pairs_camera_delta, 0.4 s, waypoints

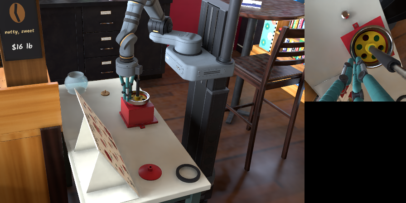R -119 -18 1571, -3 84 53, 80 -30 51, 10. Camera 920, 6 -86 -50

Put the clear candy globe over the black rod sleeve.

position x=+0 y=+1 z=+0 rotation rx=+0.2 ry=+0.0 rz=-0.1 grip=+13
